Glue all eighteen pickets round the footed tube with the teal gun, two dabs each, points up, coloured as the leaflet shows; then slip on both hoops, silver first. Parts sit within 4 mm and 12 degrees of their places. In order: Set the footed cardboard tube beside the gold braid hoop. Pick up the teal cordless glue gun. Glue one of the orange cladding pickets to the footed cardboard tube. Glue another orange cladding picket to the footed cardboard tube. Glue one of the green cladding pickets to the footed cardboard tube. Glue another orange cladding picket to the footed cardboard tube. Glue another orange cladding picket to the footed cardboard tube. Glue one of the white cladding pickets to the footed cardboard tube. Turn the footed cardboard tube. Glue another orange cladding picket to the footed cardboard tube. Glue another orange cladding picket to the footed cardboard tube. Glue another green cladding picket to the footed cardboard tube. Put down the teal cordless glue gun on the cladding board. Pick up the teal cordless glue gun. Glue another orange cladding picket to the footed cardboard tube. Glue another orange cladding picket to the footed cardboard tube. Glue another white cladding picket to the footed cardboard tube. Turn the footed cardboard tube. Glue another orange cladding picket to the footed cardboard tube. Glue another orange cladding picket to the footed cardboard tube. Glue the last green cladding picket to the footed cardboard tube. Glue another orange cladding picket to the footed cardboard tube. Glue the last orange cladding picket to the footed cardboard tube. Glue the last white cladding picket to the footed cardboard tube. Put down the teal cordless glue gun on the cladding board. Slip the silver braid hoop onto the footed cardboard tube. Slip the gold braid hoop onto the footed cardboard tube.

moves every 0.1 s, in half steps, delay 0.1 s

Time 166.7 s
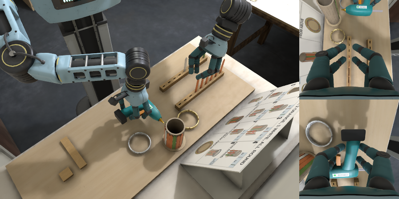C555 R482669360486599496437494577030t519484631i519529631m481526631r481462631e413611366 L535651387459584464434500575014t519515631i519485631m481485631r481515631e555587481

hold
hold
hold
Rt500506498i500490498m500490498r500509499
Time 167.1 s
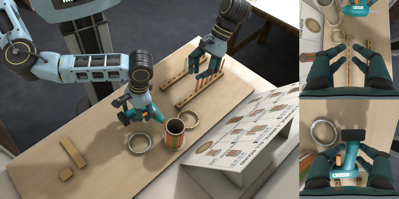C555 R482669359487599495436495577030t519484631i519529631m481526631r481462631e413611366 L535651387459584464434500575014t519515631i519485631m481485631r481515631e555587481

Rt500510497i500484496m500484496r500515498
Rt500511496i500482495m500482495r500518498
Ri500482495m500482495
Rt500512496r500514498
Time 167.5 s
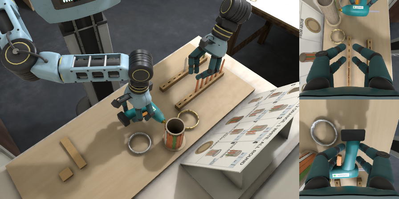C555 R482669359487599495436495577029t519484631i519528631m481525631r481465631e413611366 L535651387459584464434500575014t519515631i519485631m481485631r481515631e555587481

hold
hold
Rt500509497i500485497m500485496r500509499 L496508501
Rt500508497i500488497m500487497r500507499 L496518501
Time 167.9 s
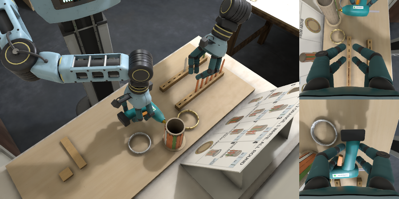C555 R482669359487599495436495577029t519484631i519528631m481525631r481466631e413611366 L535651387459584464434500575014t519515631i519485631m481485631r481515631e555587481

Rt500507498i500489498m500489497r500505499 L496530501
R496500501t500506498i500490498m500490497 L498534500
R496520501i500491498r500506499 L496534501
R496540501t500505498i500492498m500491498 L496526501
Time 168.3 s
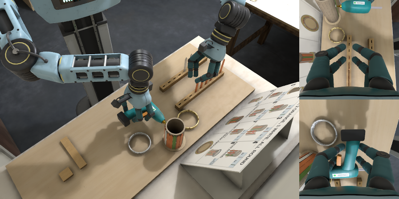C555 R482669359487599495436495577029t519483631i519529631m481525631r481463631e413611366 L535656387459584464434500575014t519515631i519485631m481485631r481515631e555588480

R498538500m500492498r500506499 L497516503
Ri500493499
Rt500505499
R497498503m500493499
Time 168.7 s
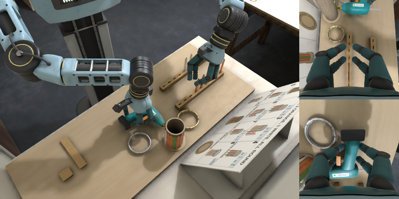C555 R482675359487599495436495577030t519483631i519529631m481526631r481462631e413613367 L535659387459584464434500575014t519515631i519485631m481485631r481515631e555589480

hold
hold
Rm500492498r500506500
L496498499
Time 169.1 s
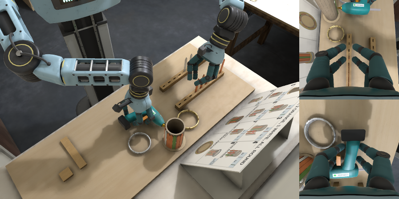C555 R482675359487599495436495577030t519483631i519529631m481526631r481462631e413613367 L535659387459584464434500575014t519515631i519485631m481485631r481515631e555589480

hold
hold
hold
Rt500506498i500491498m500490497r500509499 Lt500495500i500505500m500505500r500495500
Rt500510496i500484496m500484495r500516498
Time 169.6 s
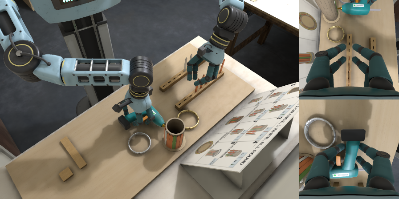C555 R482675359487599495436495577030t519483631i519529631m481526631r481462631e413613367 L535659386459584464434500575012t519514631i519486631m481486631r481514631e555589479

Rt500511495i500482495m500482494r500518497 Lt500495500i500505500m500506500r500494500
Rt500511496 Lt500495500i500505500m500506500r500494500
Rr500514498 Lt500495500i500505500m500505500r500494500
Lt500495500i500505500m500505500r500495500
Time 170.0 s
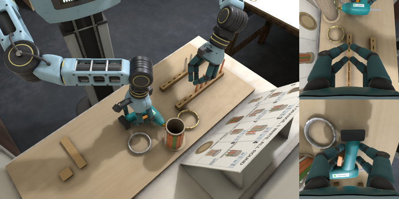C555 R482675359487599495436495577029t519484631i519528631m481525631r481465631e413613367 L535659386459584464434500575000t519507631i519492631m481492632r481508632e555589479

Lt500499499i500503498m500504498r500496498
Lt500496497i500508495m500510495r500491495
Lt500499499i500504498m500505497r500495497
Lt500499499
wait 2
Rt500509497i500486497m500485496r500510499 L497474503
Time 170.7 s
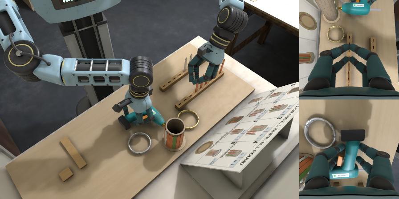C555 R482675359487599495436495577029t519483631i519528631m481525631r481465631e413613367 L535659386459584464434500575000t519507630i519494631m481493631r481507631e555589479

Rt500508498i500488497m500487497r500508499 L494452499500500498500
Rt500507498i500490498m500489497r500506499 L479434490492502494500
Rt500506498i500491498m500490497r500506499 L460436476487502489500e500480498
Ri500492499m500491498r500506500 L439462457482502484500e501480477
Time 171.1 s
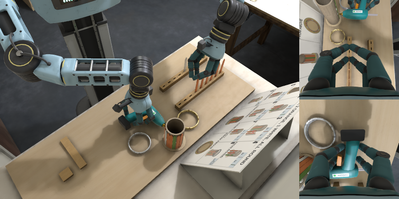C555 R482675359487599495436495577029t519483631i519528631m481525631r481463631e413613367 L533650385461584461435505576000t519507630i519494631m481493631r481507631e555587481

R495498503t500505499m500492498 L426494439479502482500e502480454
R484498518500502500500i500493499 L420518430477502481500
R467496534500508500500r500507499 L422524430477502483500
R441490538500512500500m500493498 L431520442480502484500
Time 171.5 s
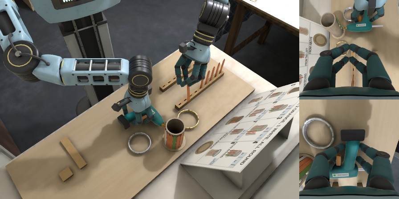C555 R480675362487599495437495578030t519483631i519529631m481525631r481462631e411614366 L521651373470582452437521575000t519507630i519494631m481493631r481507631e555584471

R419486531500516500500 L443516458485502489500
R405480514500518500500r500506499 L464510476490502492500
R404480502502518500500
R415482497502516501500
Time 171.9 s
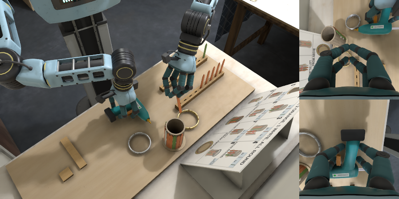C555 R466672365487599496445497584030t519483631i519529631m481526631r481462631e397615361 L514653367474581447439529574000t519507630i519494631m481493631r481507631e554583464

R434486497502512501500
R459490499500508502500
R479494499
hold
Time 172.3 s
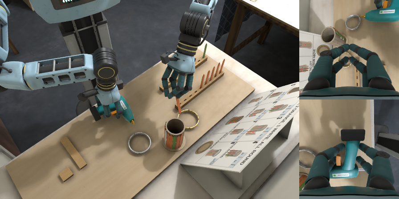C555 R458671365487599497450496587030t519483631i519529631m481526631r481462631e389615359 L514653367474580446439529574000t519507630i519494631m481493631r481507631e554583464

hold
hold
L486504483
L473510461499502502500
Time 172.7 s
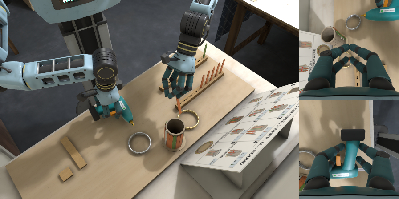C555 R458671364486599497450496587030t519483631i519529631m481526631r481462631e389615359 L514653367474580446439529574000t519507630i519494631m481493631r481507631e554583464

L458514442
L450516436
L452514441
L458512452e474498432
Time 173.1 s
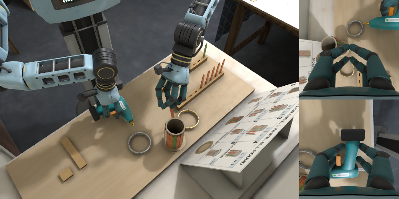C555 R458671364486599497450495587030t519483631i519529631m481526631r481462631e389615359 L506656356472580447440529574000t519507630i519494631m481493631r481507631e551584451

L471510466e481500453
L480508478
L489508486
L494506493
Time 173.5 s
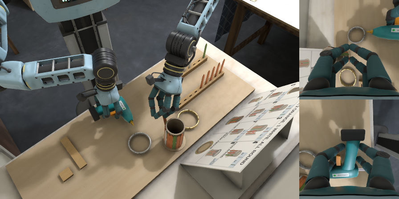C555 R457671364486599497450496587030t519483631i519529631m481526631r481462631e389614359 L502658351473580446439529574000t519507630i519494631m481493631r481507631e548584444

L497506497
L500504500500500498500i500502499r500496498
L499500502494500493500t500502500i500498499m500500499r500500499
L495498505489500486500t500508501i500491500m500493500r500507500
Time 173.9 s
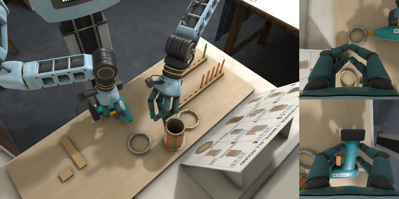C555 R458671364486599497450495587030t519483631i519529631m481526631r481462631e389614359 L502659350473580446440530574000t519508630i519493630m481492631r481508631e548585443

L492496508479500480500t500512501i500487501m500488500r500512500
L490496511469500474500m500489500r500511500
L492494510465500471500
L494492508460500470500t500502500
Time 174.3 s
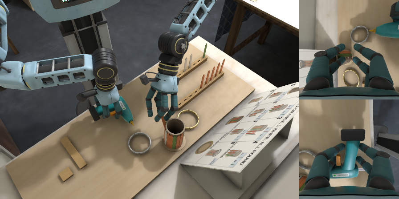C555 R457671364486599497450495587030t519483631i519529631m481526631r481462631e389614359 L502659351484574434445549568021t519519631i519482631m481481631r481519631e549587446

L497490503460500470500
L498490500463500472500
L506490492473500480500e499528502
L513490485e497510497
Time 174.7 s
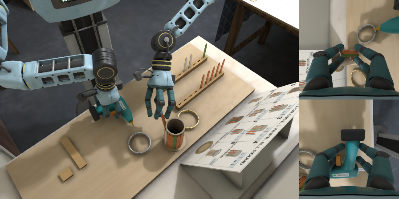C555 R458671364486599497450495587030t519483631i519529631m481526631r481462631e389614359 L502657351494561421454568557023t519520631i519480631m481480631r481520631e550594449

L517490477e495492489
L517494477e495494489
L513496485e496498491
L506498492
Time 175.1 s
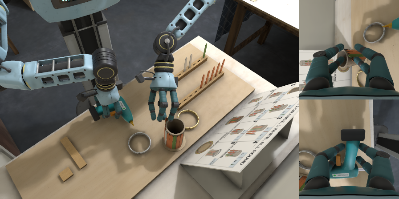C555 R458671364486599497450495587030t519483631i519529631m481526631r481462631e389614359 L505656347495558419456572554023t519520631i519480631m481480631r481520631e550594448

L503498495
L501498498
L501500498
L501500498
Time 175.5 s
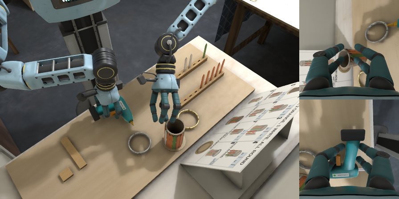C555 R458671364486599497450496587030t519483631i519529631m481526631r481462631e389614359 L506656346495558419456572554023t519520631i519480631m481480631r481520631e550594448

hold
L500498500
hold
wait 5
L495480513507500504500t500495500i500504500m500504500r500495500
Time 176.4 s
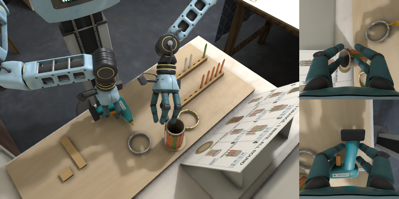C555 R458671364486599497450495587030t519483631i519529631m481526631r481462631e389614359 L506656346495558419456572554023t519520631i519480631m481480631r481520631e550594448

L496462528515498511500
L516458550523498517500t500499499i500502499m500501500r500499500
L537470571528498522500t500496498i500508497m500506498r500494498
L558484583531498526500t500499500i500501500m500502500r500499500
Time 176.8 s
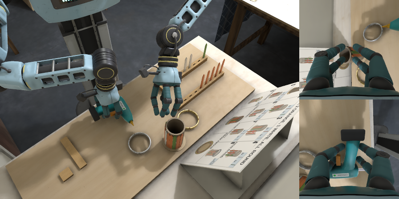C555 R457671364486599497450495587030t519483631i519529631m481526631r481462631e389614359 L508651353491566426450562561015t519516630i519485631m481484631r481516631e552586454

R503496505 L569490587533498529500e519468592
R527494512500504500500e530506507 L573496586533498529500i500498501e515494593
R558492521500510500500 L573498586533498529500e511510590
R592488532500514500500 L573500586533500529500
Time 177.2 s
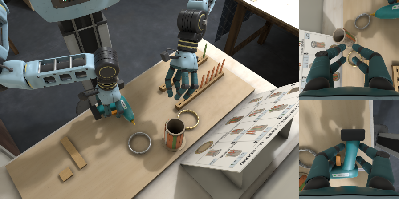C555 R461670366486599498452495588030t519483631i519529631m481526631r481462631e393615360 L521650368480577439440540570013t519515631i519485631m481485631r481515631e555584470

R614484539500518500500 L573498586533500529500
R624482541500520500500 L574500588533500529500
R623482535500520498500 L569500585533500527500
R596486507 L561500576531500526500
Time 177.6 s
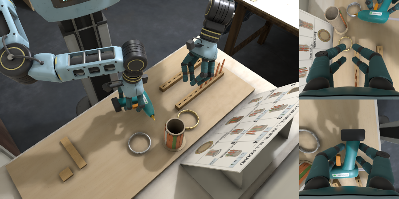C555 R479668371484599500461494592030t519483631i519529631m481526631r481462631e409614365 L532650381469582453436518574014t519515631i519485631m481485631r481515631e555586480

R561490480 L549500562525500521500
R528494471497502497500i501493499m501493499r501507500 L532500540515500513500
R508496480
L501500506504500501500
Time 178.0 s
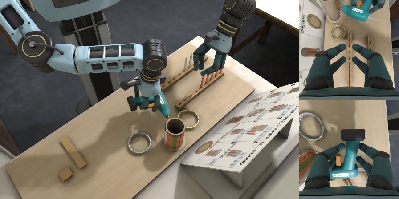C555 R491667369485599500465494594030t519483631i519529631m481526631r481462631e422610372 L540651391459583463434501575014t519515631i519485631m481485631r481515631e555588486

L497498503
hold
Rt499506498i501491498m501490498r501508499
Rt499510496i501484496m501484495r501515498
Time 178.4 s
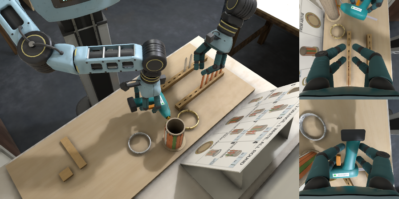C555 R491667369485599499465495594030t519483631i519529631m481526631r481462631e422610372 L540651391459584464434500575014t519515631i519485631m481485631r481515631e555588486

Rt500511495i501482494m501482494r501518497
Rt500511496i501482495m501482495r501517498
Ri501483495m501482495r501514498
Ri501483496m501483495r501513498
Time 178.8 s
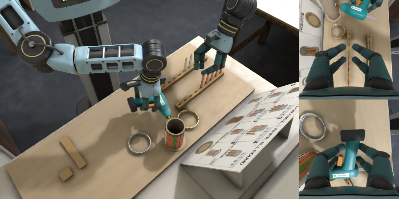C555 R491667369485599499465495594028t518483631i519528631m481525631r481466631e422610372 L540651391459584464434500575014t519515631i519485631m481485631r481515631e555588486

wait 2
Rt500509497i501486497m501486496r501509499 L499508502
Rt500508498i501488497m501488497r501507499 L496520501
Rt500507498i501490497m501489497r501506499 L496530501
R498502500t500506498i501491498m501491498r501506499 L496534501
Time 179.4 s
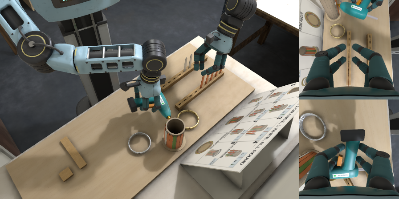C555 R490667369485599499465495594029t518483631i519528631m481525631r481464631e422610372 L540653391459584464434500576014t519515631i519485631m481485631r481515631e555588485

R499520502i501492498m501492498r501506499 L498532500
R499540502i501493498m501492498r501506499 L498528500
R499536502t500505498i501493498m501492498r501506499 L496516501
Rt500505499i501493499m501492498r501506500
